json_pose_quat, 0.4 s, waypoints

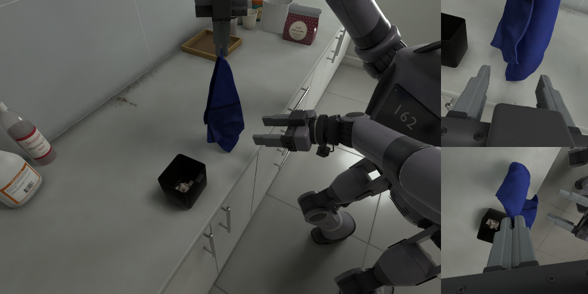R 511 -234 332, 2 0 -100, -98 18 -3, 4. L 426 -156 138, 72 -58 -38, -62 -78 2, 60. Camera 617 265 599, -12 -64 -76, -97 22 -4
{"right": {"position": [0.511, -0.234, 0.332], "rotation": [0.008, -0.639, 0.769, -0.010], "gripper": 0.004}, "left": {"position": [0.426, -0.156, 0.138], "rotation": [0.192, 0.785, -0.266, 0.525], "gripper": 0.060}}

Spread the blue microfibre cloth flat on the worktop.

{"right": {"position": [0.511, -0.234, 0.333], "rotation": [0.010, -0.515, 0.857, -0.006], "gripper": 0.000}, "left": {"position": [0.448, -0.154, 0.137], "rotation": [0.188, 0.788, -0.260, 0.526]}}
